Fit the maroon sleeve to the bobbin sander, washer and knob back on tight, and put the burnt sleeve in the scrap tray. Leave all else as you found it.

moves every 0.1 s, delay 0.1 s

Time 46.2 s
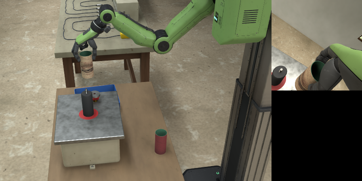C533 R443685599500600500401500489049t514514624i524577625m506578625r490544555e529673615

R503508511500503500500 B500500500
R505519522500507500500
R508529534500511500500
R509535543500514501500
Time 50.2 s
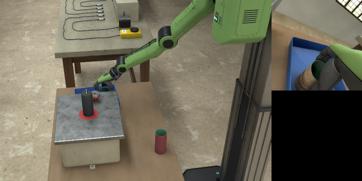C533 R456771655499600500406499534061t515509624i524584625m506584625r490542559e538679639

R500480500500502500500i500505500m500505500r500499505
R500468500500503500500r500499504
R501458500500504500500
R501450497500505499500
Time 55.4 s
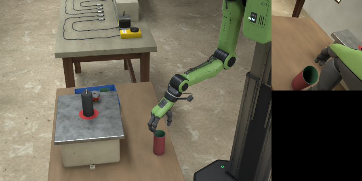C533 R529758565501600500416501445071t515504624i524590625m506590625r490541566e606699623

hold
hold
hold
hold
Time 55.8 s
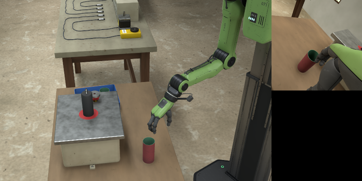C533 R528758565500600500416501445071t515504624i524590625m506590625r490541566e606699623

hold
R492500491
R482500482499499500500
R473499473
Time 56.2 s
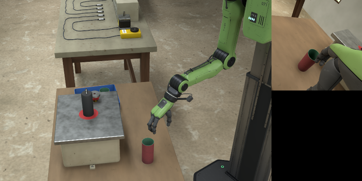C533 R527758564500600500416501445071t515504624i524590625m506590625r490541566e604699622

R469500469500498500500
R473499473500498501500
R481499481500498501500
R491499490
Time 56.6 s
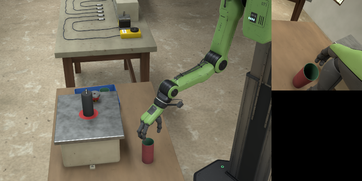C533 R515758552500600500418500443071t515504624i524590625m506590625r490541566e592697610

hold
hold
R500500500
R500501500
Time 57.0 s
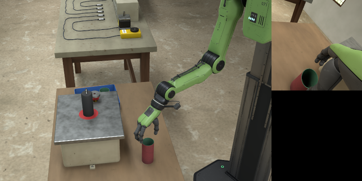C533 R513758549500600500418500442071t515504624i524590625m506590625r490541566e589696608

R500508500
R500517500
R499522499
R499523499
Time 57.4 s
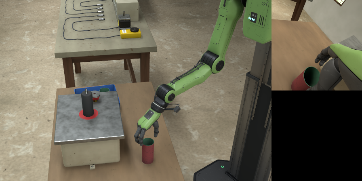C533 R513763549500600500418500442071t515504624i524590625m506590625r490541566e588696607

R500521500500501499500
R501516500
R500508500
hold
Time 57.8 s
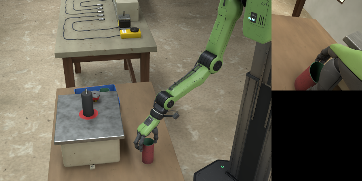C533 R513771549501600500418501443071t515504624i524590625m506590625r490541566e585694605

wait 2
Rt500504500i500496500m500496500
Rt500512500i500488500m500488500
Rt500512500m500488500
Rt500502500i500499500m500499500
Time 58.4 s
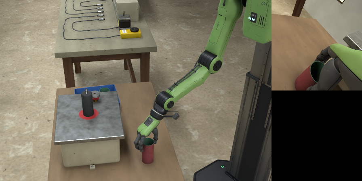C533 R513771549501600500418500443061t515509625i524584626m506584625r490541566e585694605

Rt501512499i499495500m500495499r500500499
Rt502525495i499488498m500489497r500500497
R500498500t503532492i499483497m500484496
R500485500t502528493i499485497m500486496r500500497
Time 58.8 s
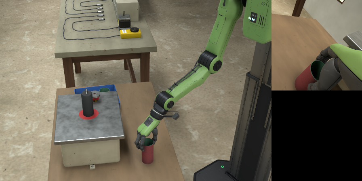C533 R513771549501600500418500443049t515516624i524580626m506579625r490541564e585694605

R500470500500499501500t501526494i499484497m500485496r500500497
R500454499t501521496i499488499m499488498
R498443498t501517497i499490499m499491498r500500497
R494439496t501513498i499493499m500493499
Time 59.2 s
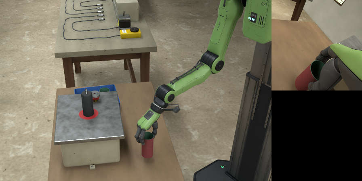C533 R512759549500600500418499442046t515517624i524578625m506578625r490541561e589696608

R489441494t500509499i499494499m500495499r500501497
R483444491t500508499i499496499m500496499
R480446490500501500500t500508499
R479447489500502500500t501509499r499501499
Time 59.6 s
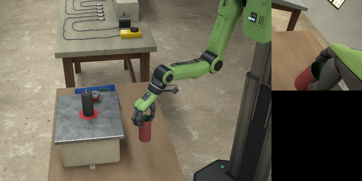C533 R508733547499600500418499442048t515515625i524578625m506578625r490542557e585694606

R479448489t501512499i500494500m500494499
R479448490t501514498i500493500m500493499r500501499
R479447490500502500500t501515498
R479448490
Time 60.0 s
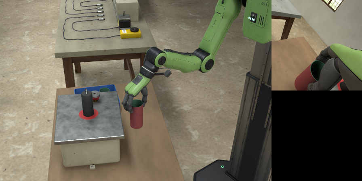C533 R499710542499600500417499444048t515515625i524578625m506578625r489543556e573688598

R480450490500501499500t501513498
R484459492
R489470494500501500500t501512498i499494499m500494498
R494484497m500494499
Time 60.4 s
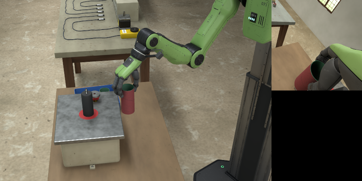C533 R490689538500600500416500446048t515515624i524578626m506578625r490543556e560678590

R498494499t500511499m500495499
Rt501513498
Rm500494498
Rt501514498 B501500499
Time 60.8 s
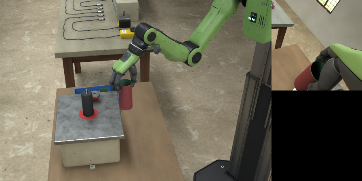C533 R489685537500600500416500446048t515515624i524578625m506578625r490543556e558675589

B507500490
Ri499493499 B519500476
R498501501t501514498m500493499 B531499463
B541499455
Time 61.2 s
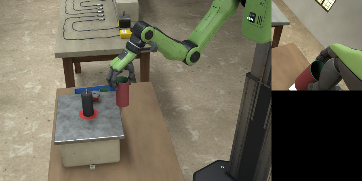C533 R484684544499600500413499451048t515515624i524578625m506578625r490543556e554675591

R496503499 B548498447
B550498442
B547499443
B541499451
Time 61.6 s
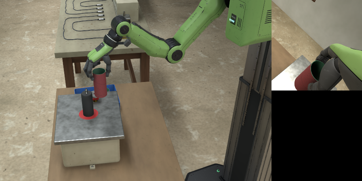C533 R458685563500600500406500467048t515515624i523578625m506578625r490543556e537675598

B531500461
B519501477
R503498499
hold
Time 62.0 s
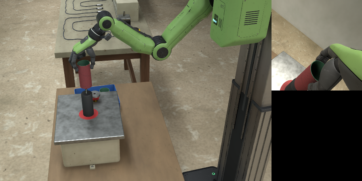C533 R443686579500600500402500478048t515515624i523578625m506578625r490543556e526675603

hold
R501499501
hold
hold
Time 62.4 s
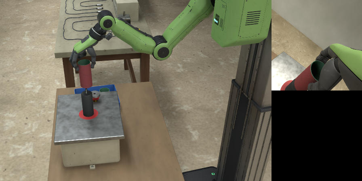C533 R444685578500600500402500478048t515515624i523578625m506578625r490543556e526675603

R500500499
hold
Rt500513499m500494499
hold
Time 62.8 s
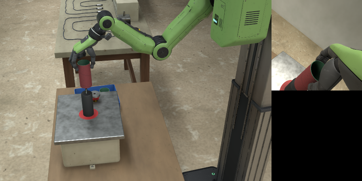C533 R444685579500600500402500478048t515515624i523578625m506578625r490543556e526675604

R500503499 B500500500
R500510496500498501500i500494500
R501517495501497501500t501512498
R501519497
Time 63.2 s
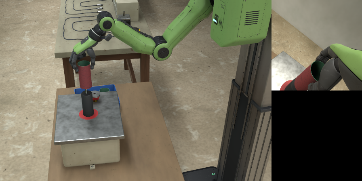C533 R444687578499600500403499477048t515515625i524578625m506578625r490543556e527676603

R501516499i500495499m500495499
R500509500t500511499
R500502500
R500499500500500501500t501512499m500494499
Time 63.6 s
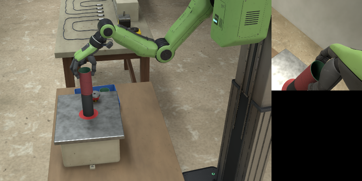C533 R444694577499600500403499476048t515515624i524578625m506578625r490543556e530678603

Rt501513498i499494499
hold
R500501500
R500504499501499499500
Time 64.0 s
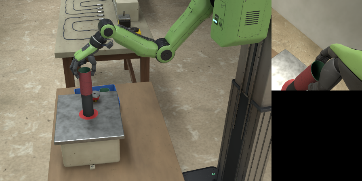C533 R444693577498600500403498475048t514515624i524578625m507578625r490543556e530679604

R501506499
R500507499
R500507500
Rt502513499
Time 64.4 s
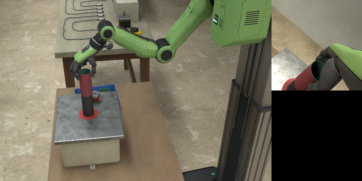C533 R444696577499600501403499474048t514515624i524578625m507578625r490543556e530679603

R501503500
hold
hold
hold
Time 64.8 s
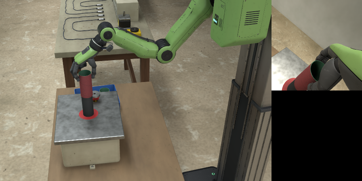C533 R444697577499600501403499475049t515514625i524579625m507578625r490543556e531679604

hold
hold
Rt501515498
hold
Rm499493498
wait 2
R500507500t501516498i499493500
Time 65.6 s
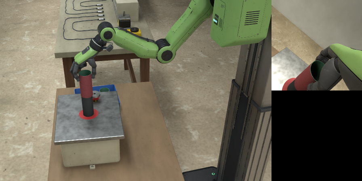C533 R444697577499600501403499474049t515514625i524579625m506578625r490543556e531679604

R500518500500499500500
R501529500
R501534500
R501537500
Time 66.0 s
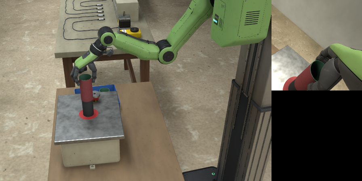C533 R444704577499600501403499474049t515515625i524579626m506578625r490543556e533681604

R500536500
R501530500t500515498i500492499
R501520500
R501513500
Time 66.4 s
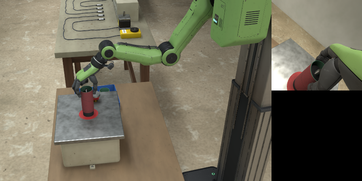C533 R444719577499600501403499474049t515515625i524579626m506578625r490543556e536684605

R501511500
R501507500
hold
R501500500500500500500
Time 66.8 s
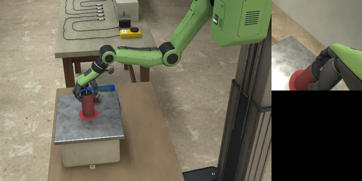C533 R444724577499600501403499474049t514515625i524579626m506579625r490543556e537684605

hold
Rt502513498i499493499m501493499
Rt501506500i500497500m500497500
Rt500499500i500501500m499500500
Rt500498500i500502500m499501500
Rt500497500i500503500m500503500
Rt500496500i500503500m500504500
Rt500496500i500503500m501504500r500499503
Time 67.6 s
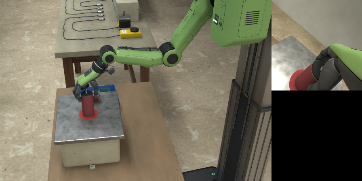C533 R444724577499600501403499474055t514512625i524582626m505582626r490543556e537684605

R499500500t501497500m501502500r500499505
Rt501498500i500502500m501501500r500499505
R499489500t501495500i500505500m500505500r500499505
R500475500500501500500r500499505
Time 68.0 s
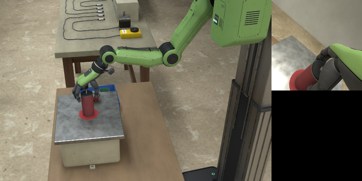C533 R444724577499600501403499474062t515508625i524585626m506585626r490542561e537684605

R501462506499503499500r500499504
R502456514499506499500
R504465529499511499500
R507483544500515499500
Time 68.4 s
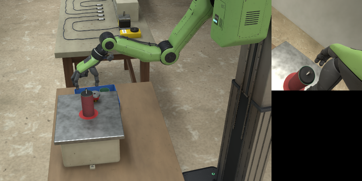C533 R445707581499600500402499481070t515505625i524589626m506589626r490540566e535683606

R508504550500516499500
R507521547500515500500
R505536532500510500500
R502547515
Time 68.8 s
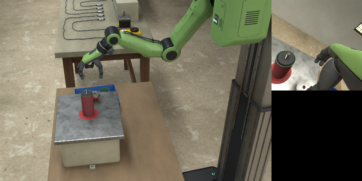C533 R448711601500600500400500504070t515504625i524589626m506589626r490540566e538686619

R501546505501499500500
R500536501
R500521500500499500500
R501508500
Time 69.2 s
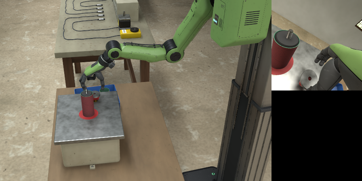C533 R448729603501600500400501504070t515504625i524589626m506589626r490540566e543688622

hold
hold
R500506500500499501500i499499500m500498500
R500513500t500502500
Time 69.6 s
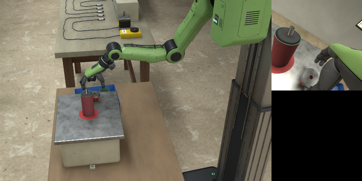C533 R449730603500600500400500503070t515504625i524589626m506589626r490540566e544689622

R500515500t500511500i499495500m500494499r500500498
R500513500t500501500i500499500m500499500r500500501
R500508500t500510500i500494500m500494500r500500499
Rt500497499i501500499m500501500r500500501
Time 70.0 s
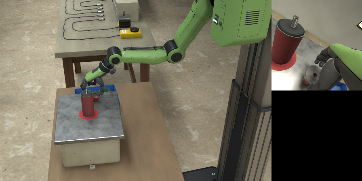C533 R449736604500600500400500502061t515510625i523586626m506585625r490540566e544689621

Ri500501500
Rt500502500i500497500m500496500
Rt500505500i500494500m500495500
Ri500495500m500495500
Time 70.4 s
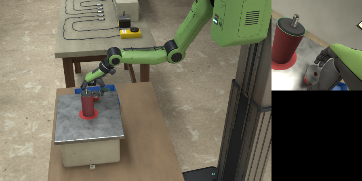C533 R449736604500600500400500502057t515511624i524583625m506582625r490540566e545689621

Rt500504500i500495500m500495500
Ri500499500m500498500
Rt501513498i500495499m500495498r500500498
Rt502524495i499490498m500490497r500500497
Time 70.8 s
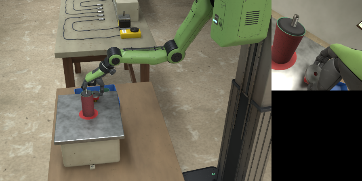C533 R449736604500600500400500502049t515514625i524579625m506578625r490540566e545689621

Rt501525495i499488498m500489497r500500497
R500497500i499487498m500488497r500500497
R500488500t501520497i499488499m500489498r500500497
R500476500t501517497i499490499m500491498r500500497
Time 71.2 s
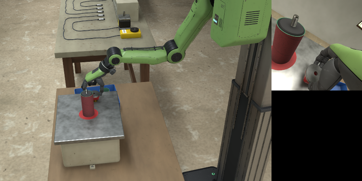C533 R449735604500600500400500502046t515517624i524578625m506578625r490540562e545689622

R500464499500502500500t501515498i499492499m500493499r500501497
R500455498t501512498i499494499m500494499r500501497
R500452495t501511498m500495499
R498455490500499500500t501509499i499495500r500501498
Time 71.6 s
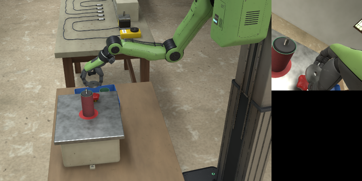C533 R449719603500600500400500504047t515516624i524578625m506578625r490541558e543688622

R495468476500493500500
R493482462500488500500t501511499r500501499
R492493455500485500500r500501499
R491498455500485500500
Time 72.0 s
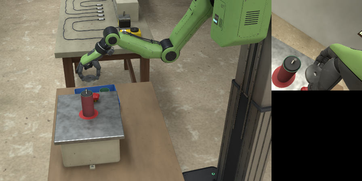C533 R446707591499600500400499492047t515516624i523578626m506577625r490543556e537685615

R493500463500488500500
R496500474500492500500
R499500486
Rt500510499
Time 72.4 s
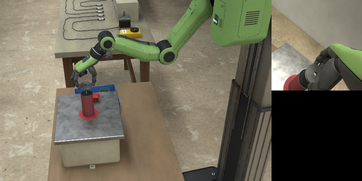C533 R444707577500600500403500476047t515516624i524578626m506578625r490543556e534682605

hold
R500500500500500500500
hold
R500500500
R501504500498502500500
R502509501497504500500
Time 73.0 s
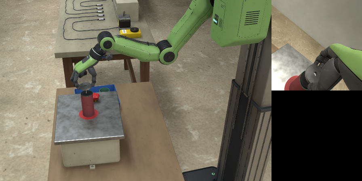C533 R443708577500600500403500476047t515515624i523578626m506577625r490543556e533681604

R501511502
R500510501
R500512500
R501513500
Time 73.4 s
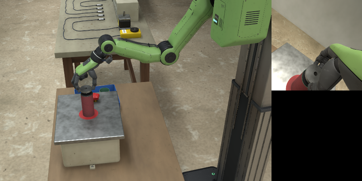C533 R444712577500600498402499480047t515515624i523578626m506577625r490543556e535683605

R501509500
hold
hold
Rt500507499i500496499m500497499
